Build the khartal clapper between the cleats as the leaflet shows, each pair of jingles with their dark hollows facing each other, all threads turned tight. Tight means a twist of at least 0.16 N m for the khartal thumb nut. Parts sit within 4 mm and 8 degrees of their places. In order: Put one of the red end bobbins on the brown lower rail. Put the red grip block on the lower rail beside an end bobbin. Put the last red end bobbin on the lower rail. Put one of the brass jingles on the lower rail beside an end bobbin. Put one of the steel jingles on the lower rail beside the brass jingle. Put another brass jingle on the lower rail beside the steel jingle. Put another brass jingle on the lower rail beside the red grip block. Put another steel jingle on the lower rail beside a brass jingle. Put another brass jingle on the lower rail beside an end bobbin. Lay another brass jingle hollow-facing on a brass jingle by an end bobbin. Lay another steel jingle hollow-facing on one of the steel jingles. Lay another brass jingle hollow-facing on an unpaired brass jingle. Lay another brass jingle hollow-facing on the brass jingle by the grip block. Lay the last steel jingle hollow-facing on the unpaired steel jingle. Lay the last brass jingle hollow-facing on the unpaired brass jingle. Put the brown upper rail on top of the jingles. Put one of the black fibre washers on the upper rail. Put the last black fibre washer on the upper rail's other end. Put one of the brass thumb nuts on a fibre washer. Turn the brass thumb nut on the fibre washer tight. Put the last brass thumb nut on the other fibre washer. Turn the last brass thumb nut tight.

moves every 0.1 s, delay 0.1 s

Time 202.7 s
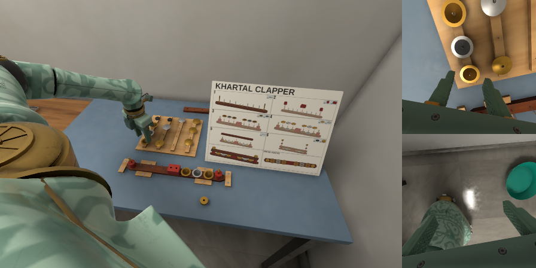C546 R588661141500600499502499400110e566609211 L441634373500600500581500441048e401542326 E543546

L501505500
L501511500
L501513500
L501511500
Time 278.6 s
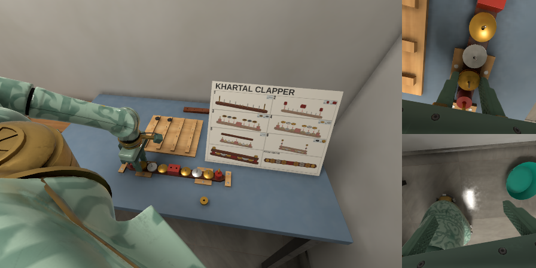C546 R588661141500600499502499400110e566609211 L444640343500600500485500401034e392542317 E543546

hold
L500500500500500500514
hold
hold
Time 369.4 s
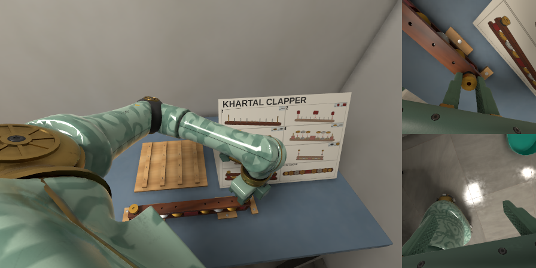C546 R588660141500600499502499400110e566609211 L530629307500600500581500558023e466574338 E543546

hold
L500501499500500500513
hold
hold
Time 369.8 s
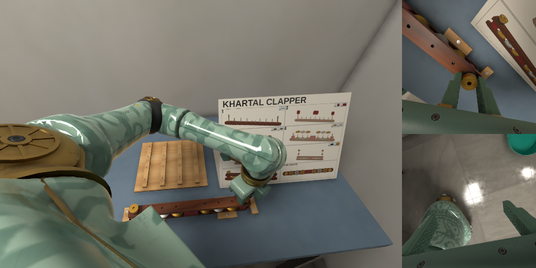C546 R588660141500600499502499400110e566609211 L530630307500600500581500558036e466574338 E543546

hold
L499500500
hold
hold
hold
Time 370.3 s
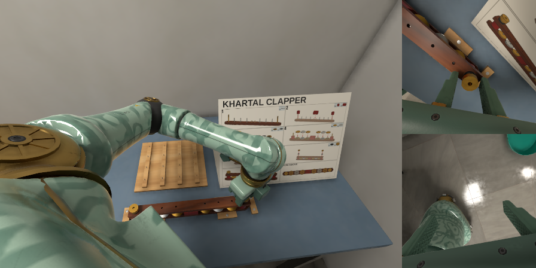C546 R588660141500600499502499400110e566609211 L530630307500600500581500558036e466574338 E543546

L500499500500478499500
L500499500500455499500
L500499500500447500500e501498501
L500500500500447500500
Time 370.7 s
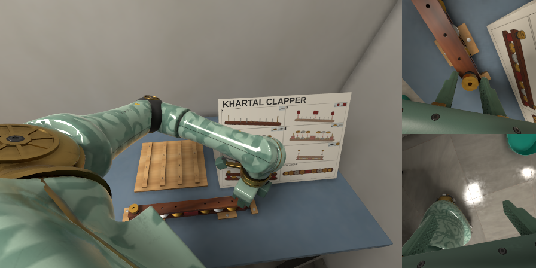C546 R588660141500600499502499400110e566609211 L530630307500600500541500591036e466573338 E543546

L500500500500446499500
L500499500500446499500
L500499500500446499500
L500499500500446499500
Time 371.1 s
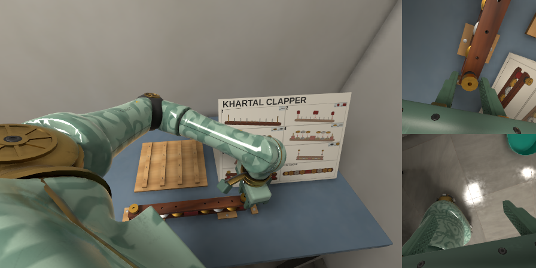C546 R588660141500600499502499400110e566609211 L530630307500600500462500592036e466571339 E543546

L500499500499446499500
L499500500499447500500
L500500500500447500500
L500499500500446500500
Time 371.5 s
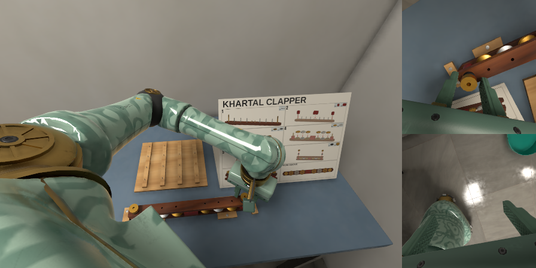C546 R588660141500600499502499400110e566609211 L531630307500600500407500536036e467569340 E543546

L500499500500446500500e500498501
L500499500500446499500
L500499499500446499500
L500499500500447499500
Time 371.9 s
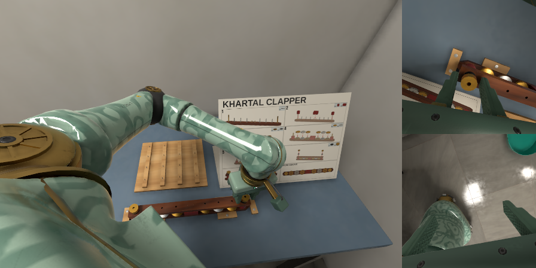C546 R588660141500600499502499400110e566609211 L531630307500600500410500457036e467567341 E543546

L500500500499447500500
L500500500499446500500
L500499500500446499500
L499499500500447499500
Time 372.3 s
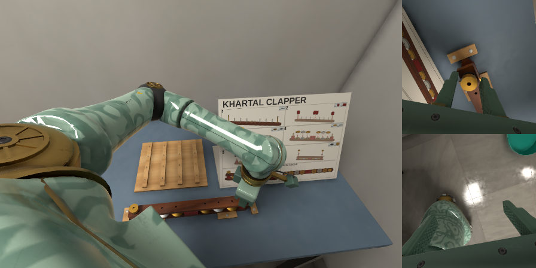C546 R588660141500600499502499400110e566609211 L531630307500600500469500405036e468565342 E543546

L499499500499446500500
L500499500499446500500
L500500500500447499500
L500500500500446499500e501499500
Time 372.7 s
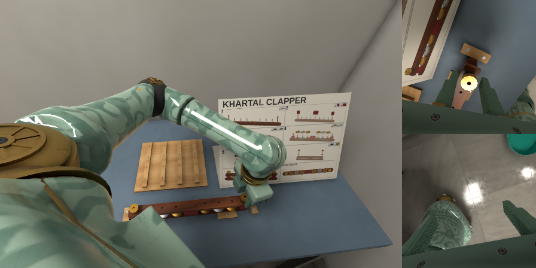C546 R588660141500600499502499400110e566609211 L531629307500600500548500412036e468563342 E543546

L500499500500446500500
L500499499499450500500
L500499500500469499500
hold
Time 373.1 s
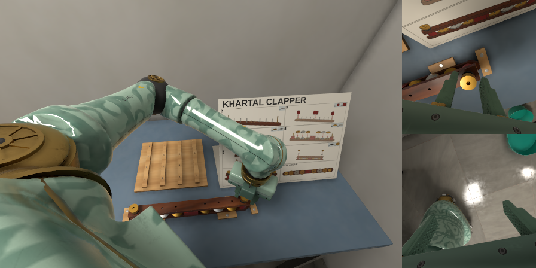C546 R588660141500600499502499400110e566609211 L531629307500600500592500461036e469562343 E543546

L499500500500499500500
hold
L500500499500500500464
hold
hold
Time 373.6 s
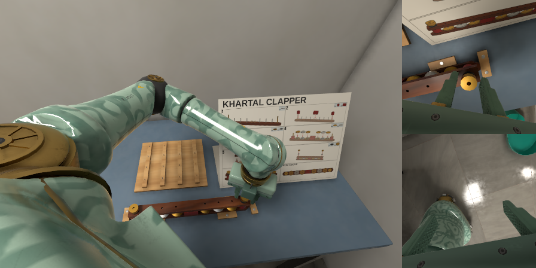C546 R588660141500600499502499400110e566609211 L530629307500600500593500463025e469562343 E543546

hold
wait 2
L500499500500523500500
L500499500500545501500
L500499500500553501500
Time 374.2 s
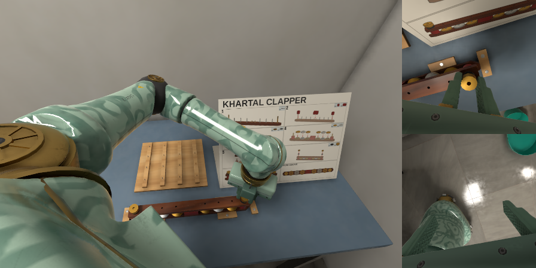C546 R588660141500600499502499400110e566609211 L530629307500600500582500442025e469562342 E543546

L500499500500554501500
L500500500500554500500
L500500500501554500500e498507498
L500500500501554500500
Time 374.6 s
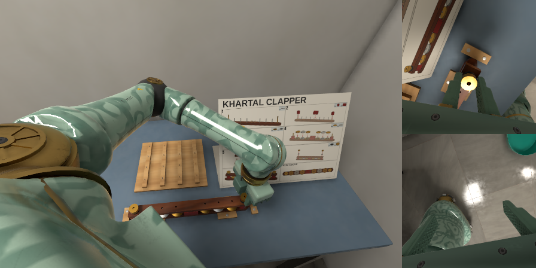C546 R588660141500600499502499400110e566609211 L531629307500600499514499401025e468564342 E543546

L500500500501554501500
L500500500501554501500
L500500500501553500500
L500500500500553500500
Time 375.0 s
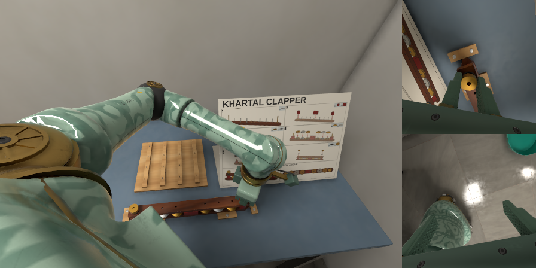C546 R588660141500600499502499400110e566609211 L531629307500600500438500422025e468566341 E543546

L500500500500554500500e498507497
L500500500501554500500
L500500500501554500500
L500500500500554500500
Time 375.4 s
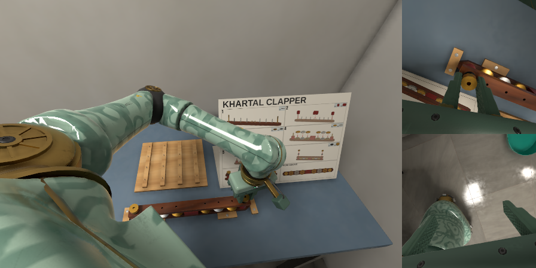C546 R588660141500600499502499400110e566609211 L531630307500600500400500491025e467568341 E543546

L500500500500554501500
L500500500501554501500
L500500500501553500500e498507497
L500500500500553500500
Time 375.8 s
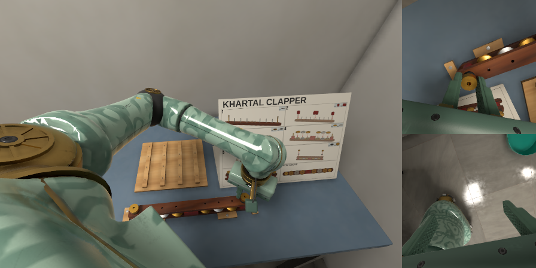C546 R588660141500600499502499400110e566609211 L530630307500600500425500566025e466570340 E543546

L501500500500554500500
L501500500500554500500
L501500500501554500500
L501500500501554500500e499507497
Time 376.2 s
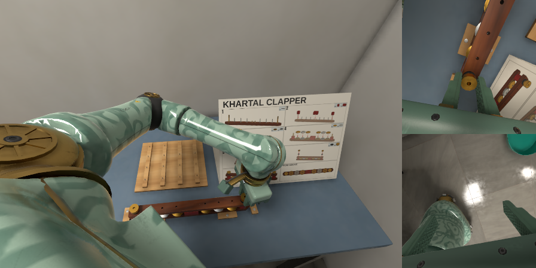C546 R588660141500600499502499400110e566609211 L531630307500600500496500600025e466572339 E543546

L500500500500554501500
L500500500500554501500
L500500499500550500500
L500500499500531500500
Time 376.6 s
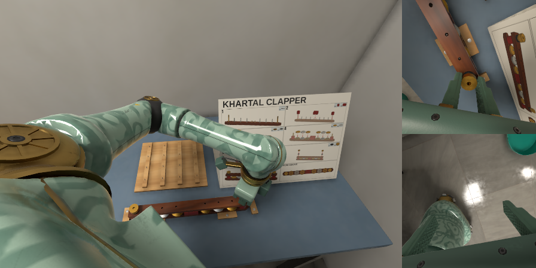C546 R588660141500600499502499400110e566609211 L530630307500600500570500572024e465574338 E543546

L500500499500511500500
hold
hold
L500500499500500500512
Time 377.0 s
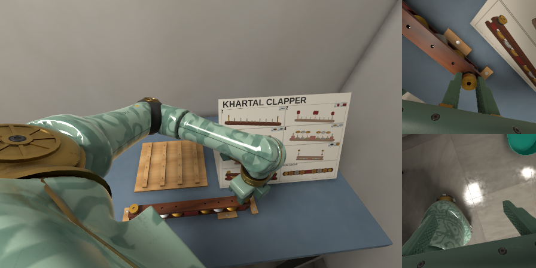C546 R588660141500600499502499400110e566609211 L530630307500600500582500558025e465574338 E543546

hold
hold
hold
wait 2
L500499500500477500500
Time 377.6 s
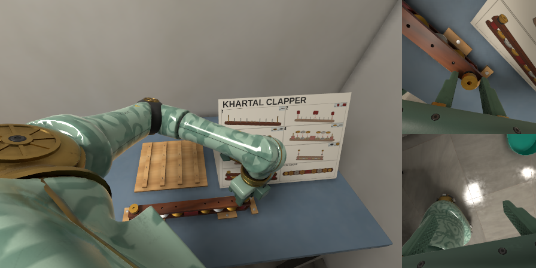C546 R588660141500600499502499400110e566609211 L530630307500600500582500558037e465575338 E543546

L500499500500455499500
L500500500500447499500
L500500500499446499500e500498501
L500499500499446499500
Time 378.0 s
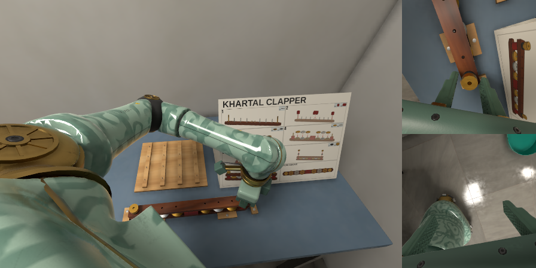C546 R588660141500600499502499400110e566609211 L531630307500600500521500598037e466573339 E543546

L500499500500447500500
L500500500500446500500
L500500500500446500500
L499499500500446499500
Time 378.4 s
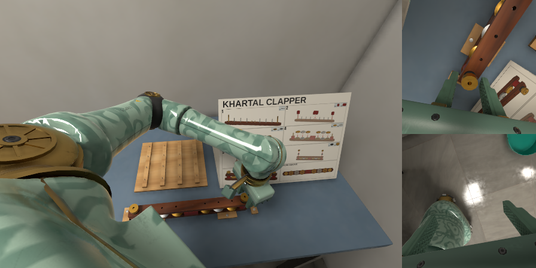C546 R588660141500600499502499400110e566609211 L531630307500600500444500583037e466571340 E543546

L499499500500446499500
L500500500500446500500
L500500500500447500500e502499500
L500500500500447499500
